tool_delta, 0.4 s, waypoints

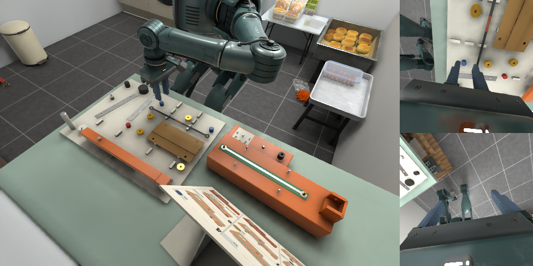R -372 293 911, 0 100 0, -64 0 77, 110. L -119 487 552, 0 100 0, -59 0 -81, 28. Base. Camera 561, 2 79 62, 100 -2 0

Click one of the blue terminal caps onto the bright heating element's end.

R500500500 L481497520498499500500 B500500500
